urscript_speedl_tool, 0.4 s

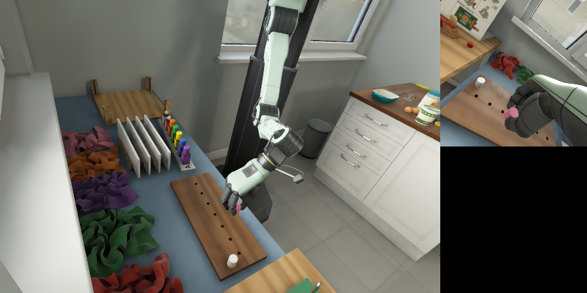R 161 607 520, -2 100 -1, -90 -3 -43, 16, tips 20 37 148, 31 72 150, 8 73 149, -14 49 72. Base. Camera 709, 10 58 81, 99 -17 0

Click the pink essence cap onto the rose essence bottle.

speedl(in_tool([-0.238, 0.025, -0.108, 0.00, 0.00, 0.00]), a=5)
rq_move(251)
set_thumb([0.000, 0.000, 0.000])
set_index([0.000, 0.000, 0.000])
set_middle([0.000, 0.000, 0.000])
set_ring([0.000, 0.002, -0.005])
set_base([0.000, 0.000, 0.000])
